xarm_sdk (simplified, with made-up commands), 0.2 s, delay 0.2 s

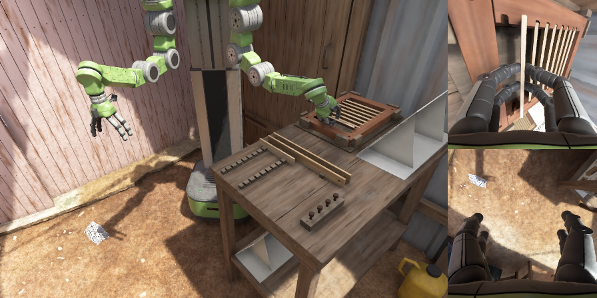R 542 -321 140, 0 0 -100, 15 99 0, 126, tips 18 -74 147, 18 74 147, -18 74 147, -18 -74 147. L 268 594 66, -46 45 -77, -54 55 64, 0, tips 18 8 144, 18 -8 146, -18 -8 146, -18 8 145. Base. Camera 1407 313 722, -79 -16 -59, -14 99 -7
right.set_servo_cartesian([541.9, -321.0, 140.1, -179.9, -0.1, 171.3])
right.set_gripper_position(850)
right.move_thumb(18.4, -73.8, 146.7)
right.move_index(18.4, 73.7, 146.7)
right.move_middle(-18.4, 73.7, 146.7)
right.move_ring(-18.4, -73.7, 146.7)
left.set_servo_cartesian([268.0, 593.7, 65.9, 140.2, -0.4, -135.0])
left.set_gripper_position(1)
left.move_thumb(18.4, 8.1, 144.4)
left.move_index(18.4, -8.1, 145.6)
left.move_middle(-18.4, -7.9, 145.7)
left.move_ring(-18.4, 8.3, 144.7)
base.move(0.0, 0.0, 0.0)

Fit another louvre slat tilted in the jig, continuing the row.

right.set_servo_cartesian([542.2, -320.6, 140.2, -179.9, -0.1, 171.3])
left.set_servo_cartesian([264.6, 597.7, 60.2, 149.7, -0.8, -135.0])
left.set_gripper_position(0)
left.move_thumb(18.4, -15.7, 129.7)
left.move_index(18.4, 29.2, 118.9)
left.move_middle(-18.4, 29.3, 119.5)
left.move_ring(-18.4, -27.8, 120.1)
base.move(0.2, 0.0, 0.0)
